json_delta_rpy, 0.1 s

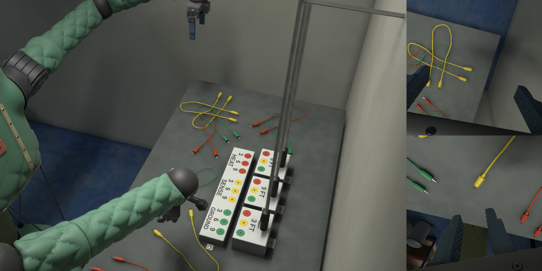R 670 -29 133, -37 15 -92, 30 -91 -28, 30. L 539 720 303, 0 0 -100, 0 100 0, 110. Base. Camera 1032 -835 1249, -21 71 -68, 95 30 1

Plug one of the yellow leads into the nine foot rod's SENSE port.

{"right": {"position": {"x": -0.7, "y": -0.4, "z": -5.6}, "rotation": {"roll": -1.2, "pitch": 1.4, "yaw": -4.0}}}
